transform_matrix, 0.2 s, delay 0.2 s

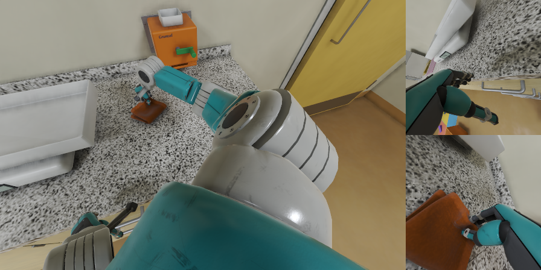R 420 -331 32, -5 1 -100, 99 -12 -5, 5, tips 10 22 82, 15 37 84, 1 38 84, -10 38 82, -20 38 74. L 255 19 41, 0 0 -100, -100 0 0, 63, tips 10 8 81, 14 -69 82, 3 -70 83, -8 -70 80, -19 -69 68. Camera 61 -65 417, 24 -49 -84, -90 -44 0
right matrix: 0.120 0.991 -0.053 0.420 0.993 -0.119 0.010 -0.331 0.003 -0.054 -0.999 0.032; gripper: 0.005; thumb: 0.010 0.022 0.082; index: 0.015 0.037 0.084; middle: 0.001 0.038 0.084; ring: -0.010 0.038 0.082; little: -0.020 0.038 0.074
left matrix: -0.001 -1.000 -0.002 0.255 -1.000 0.001 0.002 0.019 -0.002 0.002 -1.000 0.041; gripper: 0.063; thumb: 0.010 0.008 0.081; index: 0.014 -0.069 0.082; middle: 0.003 -0.070 0.083; ring: -0.008 -0.070 0.080; little: -0.019 -0.069 0.068

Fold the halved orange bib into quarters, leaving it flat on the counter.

right matrix: 0.120 0.991 -0.053 0.430 0.993 -0.119 0.009 -0.331 0.003 -0.054 -0.999 0.036; gripper: 0.045; thumb: 0.010 0.003 0.082; index: 0.013 0.058 0.082; middle: 0.002 0.059 0.082; ring: -0.008 0.057 0.081; little: -0.018 0.060 0.072
left matrix: 0.000 -1.000 -0.001 0.255 -1.000 0.000 0.001 0.019 -0.001 0.001 -1.000 0.041
